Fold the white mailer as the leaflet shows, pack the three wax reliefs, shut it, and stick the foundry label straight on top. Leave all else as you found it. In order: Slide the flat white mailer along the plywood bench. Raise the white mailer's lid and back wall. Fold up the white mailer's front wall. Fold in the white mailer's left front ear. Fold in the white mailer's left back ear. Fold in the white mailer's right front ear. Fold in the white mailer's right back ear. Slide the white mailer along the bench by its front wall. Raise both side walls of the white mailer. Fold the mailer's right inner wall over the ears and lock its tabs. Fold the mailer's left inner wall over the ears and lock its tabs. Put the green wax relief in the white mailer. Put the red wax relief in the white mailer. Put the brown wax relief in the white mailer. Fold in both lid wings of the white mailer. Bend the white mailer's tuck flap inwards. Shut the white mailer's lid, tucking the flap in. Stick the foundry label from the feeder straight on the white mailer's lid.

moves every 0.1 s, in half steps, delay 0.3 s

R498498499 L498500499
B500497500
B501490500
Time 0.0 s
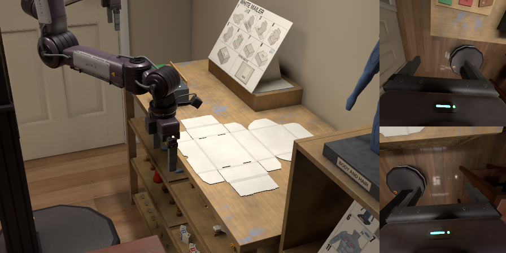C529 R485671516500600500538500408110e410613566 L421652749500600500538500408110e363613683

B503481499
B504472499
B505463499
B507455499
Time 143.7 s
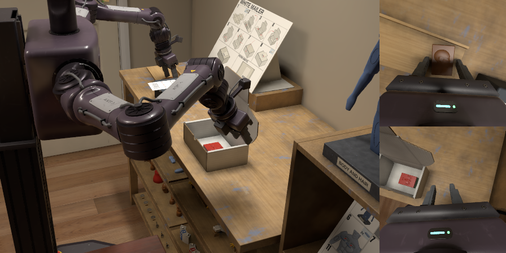C529 R540669539543582537566499425034e479611446 L484705732523596515554500416067e403619690

hold
L499498497500500500497
hold
L499498497502500501497
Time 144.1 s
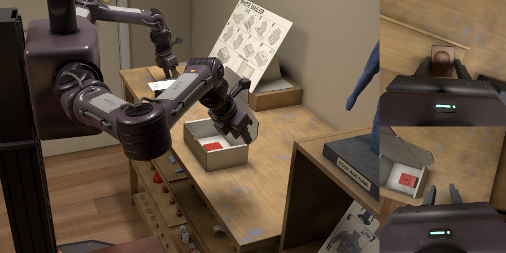C529 R540669539543582537566499425034e479611446 L485706732524596515554500416061e403619690

hold
L496498499500500500497
hold
L499488496500500500497
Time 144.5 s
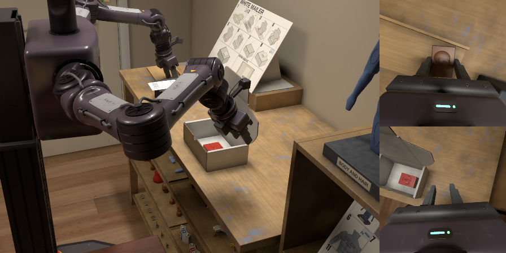C529 R540669539543582537566499425034e479611446 L485706732523596515554500416056e403619690

L503446480500508500500
L504402457500518500500
L508396429500530500500
L513414403500540500500
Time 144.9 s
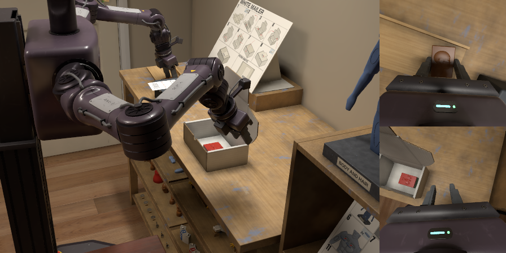C529 R540669539543582537566499425034e479611446 L484705731523596515554500416055e403619690

L520440384500548500500
L522462370500556500500
L526480361500560500500
L528490355500562500500
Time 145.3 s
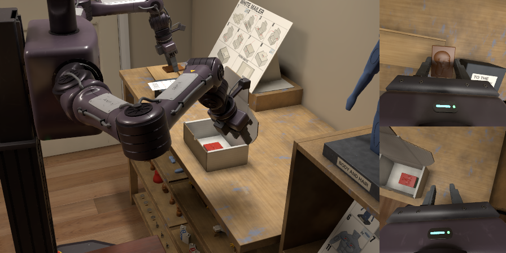C529 R540669539543582537566499425034e479611446 L487686717527596510535500406055e398619690

L528496353499562502500e540476501
L528498355499562502500e552470501
L527496357498562499500e560470498
L524498354498562499500e573466492
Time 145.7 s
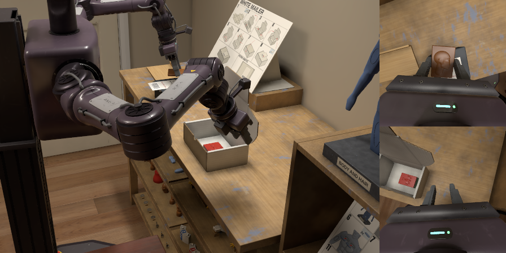C529 R540669539543582537566499425034e479611446 L493681688528596499493501400055e400618690

L524498354500562500500
L526496354500560500500
L530498356497556501500
L535498360498548499500
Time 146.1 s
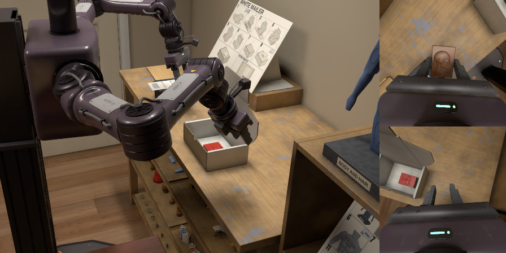C529 R540669539543582537566499425034e479611446 L499681657524596486449501414055e412611690

L540500361498540499500e612470446
L542502362498534499500e613474432
L545510367500528500500e610486422
L547520372500522500500e605502414
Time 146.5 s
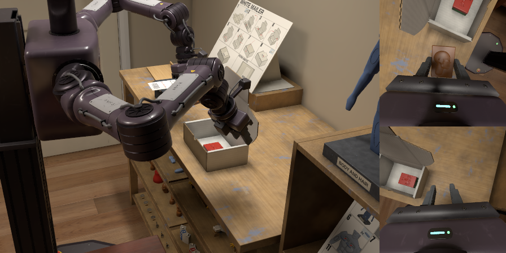C529 R540669539543582537566499425034e479611446 L506681627516596478419500442055e434605684

L552534376498516499500e596514407
L547546389499508497500e581522410
L528532433499504497500
hold
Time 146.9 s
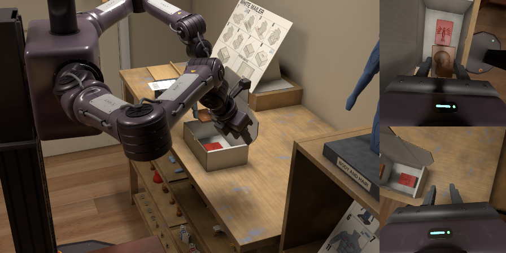C529 R540669539543582537566499425034e479611446 L517683597510596475408500461055e458601667

hold
L498498506
L499504502500498500490
L499526502500498500490
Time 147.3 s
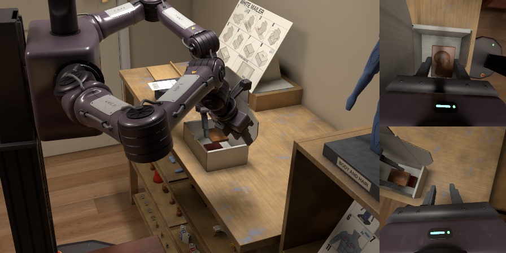C529 R540669538543582537566499425034e479611446 L524690581509596474406500466055e469604655

L498548506500500500490
L497550508
R497496503496494499500 L496538505500500500519
R498488506480468497500 L497520503
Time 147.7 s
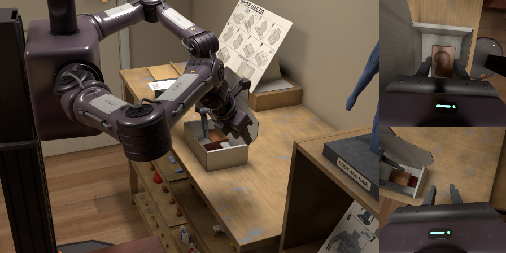C529 R540669539543582537566499425034e479611446 L524692582510596474406500465055e469606655

R499480508461440495500 L497498503
R502476513453428494500 L491456518504500499495
R502478513451426494500 L483418536510500501481e481448510
R500476511451426494500e536430566 L473408552513504505500e474434514
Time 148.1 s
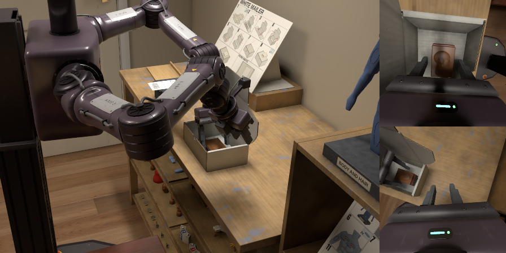C529 R540668539540584536574494433034e480610447 L524701583509596474406500465074e471610655

R500476506453424494500e522412569 L465414564515510505473
R502476507458424494500e508412567 L463424570518526504500
R504478506462422493500e504430561 L465428570518544502493e465438504
R504480506468418495500e503454546 L469432565518560502500e461428495
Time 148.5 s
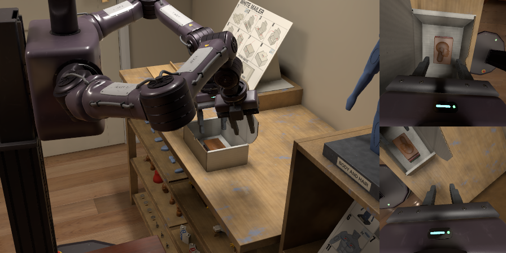C529 R541663541527594523596475488034e490599459 L521687590508598480406501466058e466601658

R502484505473416497500e503470535 L473436558517574500495e459422484
R502486505479414499500e501478528 L478442552515582499500e461434484
R501486504481414500500e501480528 L482448547511584500500e466452488
R501484504481414500500e499480527 L487460538506586500500e474464489
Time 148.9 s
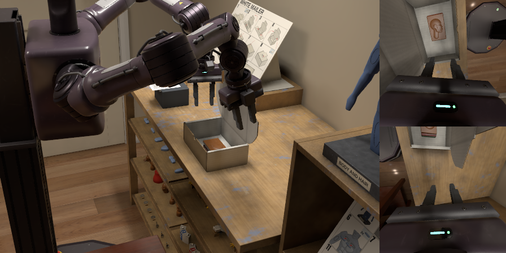C529 R542659543522597510582476552034e490583471 L513671604502600491400502496039e457587660

R502484507482412498500e498478529 L492470529504586499500
R502486507484412498500 L495474521503586499500
R502484505485412501500 L496476518502586501500
R501486504487412502500 L497478516500586500500
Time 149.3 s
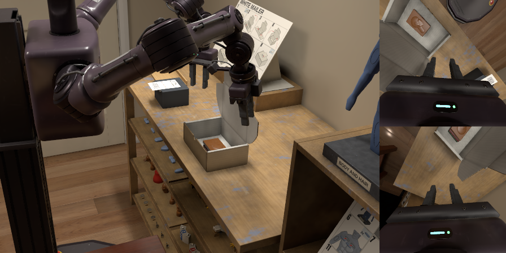C529 R543656543517598507533487594034e490578477 L510660614500600498418501557034e449575658

R502486505487412502500 L497478516500586500500
R503488510487412502500e496476543 L498478518500584500500e484476484
R505494517489412502500e497476550 L502480518500584500500e490478481
R510500527490410503500e507490551 L512488515501586498500e506494489
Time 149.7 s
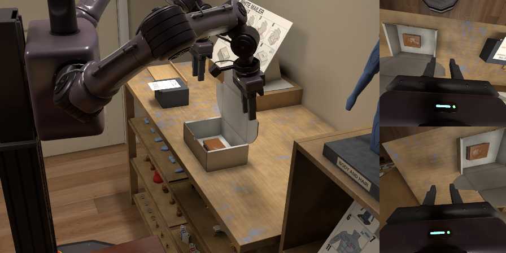C529 R544653545512599506467499594034e489574482 L509655619500600500469500595034e444570656

R513506534493410502500e518504551 L525496513501586498500e520504486
R515512541493412502500e521512554 L543506511503586499500e534510480
R514516543493412502500e524514559 L557514507503586499500e548518477
R514516545493410502500e523518561 L564518505501586498500e552522472
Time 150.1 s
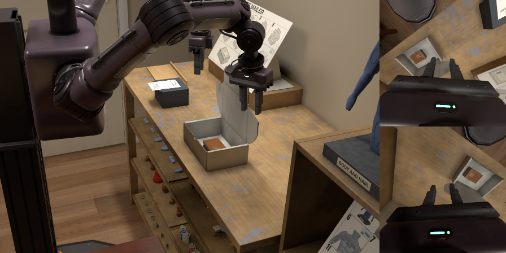C529 R545651549507600503415504553034e488570491 L510651622500600500533500594034e442566654

R513514543495418502500e517518561 L559518506501580498500e549526475
R506506525497450501500 L535510504501550496500e533520484
R500500506500482500500 L509502499e515510495
L497496497501502498500
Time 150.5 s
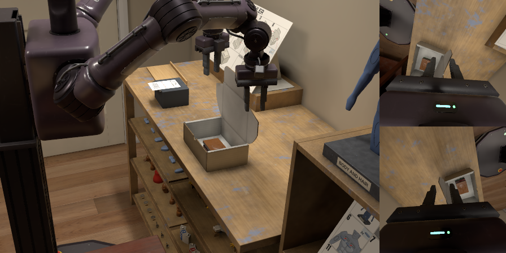C529 R549655558504600501401504487034e493572503 L522654624501600501584499555034e450569649

hold
hold
R500500500
hold
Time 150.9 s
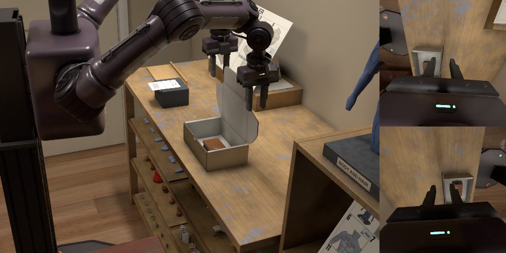C529 R550656561502600501406503465034e493573508 L527656625502600501594498535034e453571648

R497498501 L496500499
hold
R496498501
L496498499
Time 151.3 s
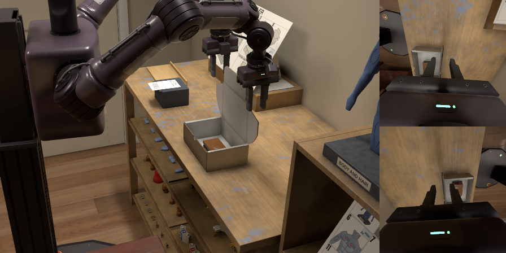C529 R551656561502600501406503465034e493573508 L527656625502600501594498535034e454571648

hold
hold
R498516499 L498516499500502500500
R499532502 L498532499500504500497
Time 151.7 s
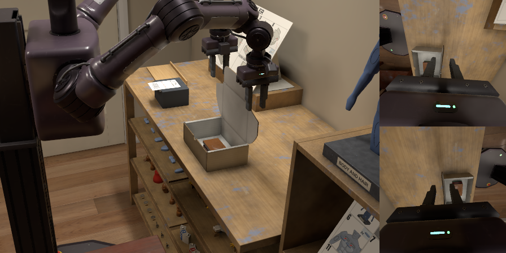C529 R550656562502600501406503465034e493573508 L527656625502600501594498535034e453571648

R499540502e522528504 L499540502
R499538502500500500496e526532499 L499538502500502500500
R498538499e522530499 L498538499e518526510
R496534499500500500466 L498534499500500500469
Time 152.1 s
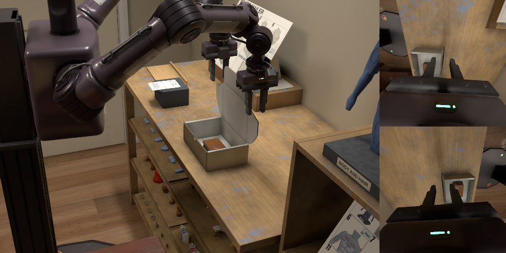C529 R551660562503600501406503465034e494575508 L527660625502600501594498533034e454573649

R496520499 L498520499
L498506499
L496500499
hold
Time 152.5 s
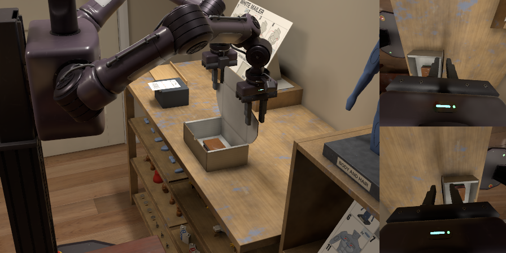C529 R551668562502600501406502465033e498580507 L527668625502600501594498533009e457577651

R498500499
R498500499501506498500 L496500499500494500500
R492500499501538498500 L493500495498462499500
R485500499503572499500 L488500492498428499500
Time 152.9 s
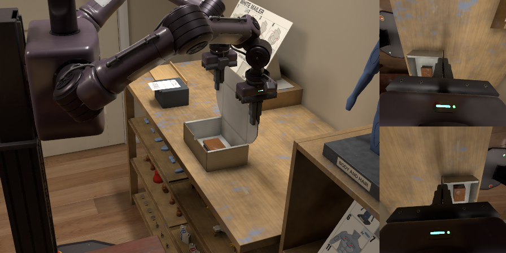C529 R551669562502600501406502465002e499580507 L527669625502600501594498533002e457578651

R483500505503586499500 L490500486497412497500
R481502510504588499500 L492502480497408497500
R480502514504588499500e509514499 L495502477497410497500
R483502519505588498500e503504510 L499502474497410497500
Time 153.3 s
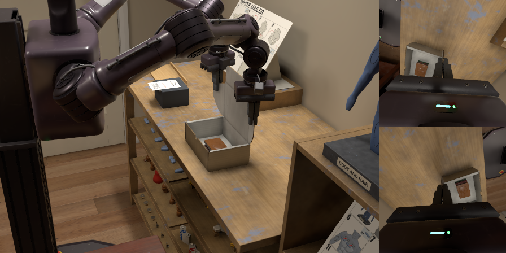C529 R549669562503600501400503501002e500582505 L526669624502600501576497564002e457579653

R487502525505588498500e504508512 L504502472496410494500e513506488
R488502528507588498500e504506518 L509502469496410494500e515500482
R491502531507588498500e505506521 L517502470496410492500e521510482
R494506530508582494500e505510515 L516504472496416488500e514504484
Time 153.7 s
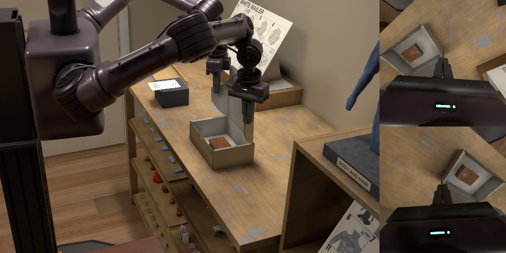C529 R546669566505600502422503563002e501584503 L526669619504600502518497598002e459583655

R482516515514550477500e506514466 L497516478502448471500e491494507
R468528495519516458500 L472526484514484454500
R460536486520500450500 L461536484519500447500
R465540486519496447500e502532446 L464538487520504448500
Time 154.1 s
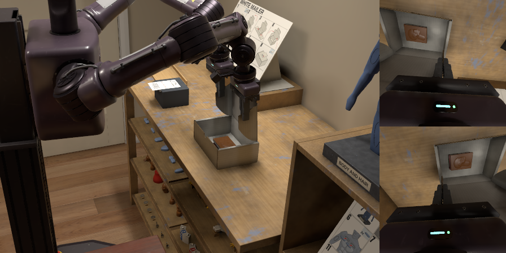C529 R544670572511599504474499596002e502585506 L529670613511599504456501590002e462583652

R470544487517496447500e507534468 L471542492522504448500
R476548489517496447500e513534494 L475546493523504447500
R480546491516496448500e519536517 L479544495522502450500
R482542491514496454500 L482540496520502456500
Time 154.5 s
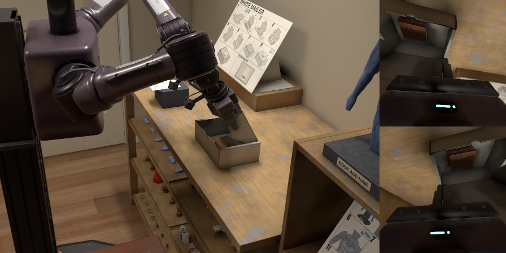C529 R537677569549585518473495596002e502589490 L521678611549585519456505590002e458583656

R487530493507498468500 L489528496515504469500
R493516495501498485500 L494512498508504488500e525532466
R500492500490496509500 L501490504502504513500e481494548
R504474501481494529500 L504472508494504534500
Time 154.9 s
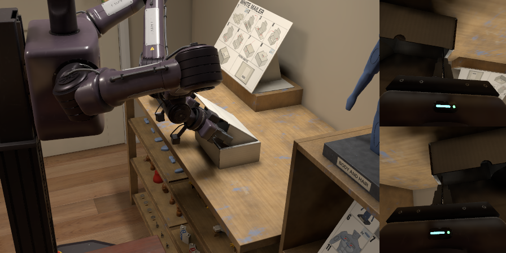C529 R534686568576558529469494595002e505597491 L518687610576559528461506592002e471588638

R506470502482496534500 L506466506489502537500
R506476502488498528518 L508472503490502528518
R504486501494500517500 L504484499495502515500
L501492498
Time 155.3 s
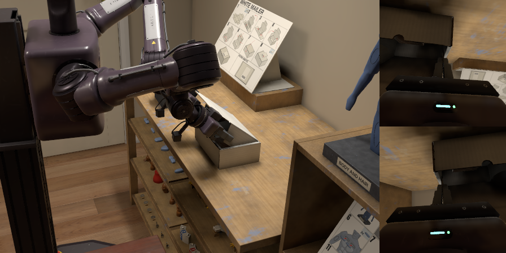C529 R534684567569568526466499594002e504595490 L518684610568568526463502593002e468587644

hold
hold
hold
R496496501 L496498501
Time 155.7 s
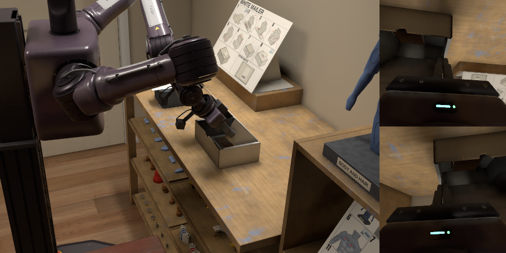C529 R535681568561576523466499594009e502592488 L519681611561576523464501593003e462585652

R480488495 L480490495
R464478487 L464480487
R453466482499500502500 L451466483499500502500e486470486
R452460479501500504520e479470482 L448458484497498503506e469448485
